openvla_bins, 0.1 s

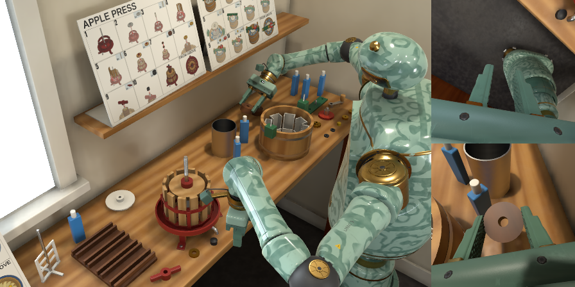R 127 -146 1784, -58 81 -12, -77 -50 39, 49. L 60 236 1159, -1 81 59, 26 -57 78, 28. Base. Camera 1057, 1 -81 -59

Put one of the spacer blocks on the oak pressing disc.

122 126 113 124 129 136 91 128 128 128 128 128 128 65 128 128 128
